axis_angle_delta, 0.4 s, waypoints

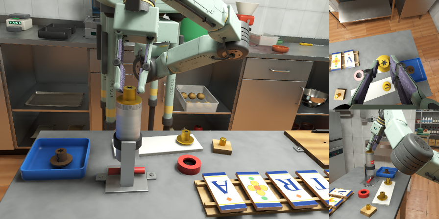R 715 -189 222, 46 -17 -87, -36 -93 0, 29. Camera 1185 -294 386, -85 33 -41, 32 94 9

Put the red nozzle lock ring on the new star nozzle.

position: 0.0 0.0 0.0; rotation: 0.35 0.94 -0.07 0.2; gripper: 7.5
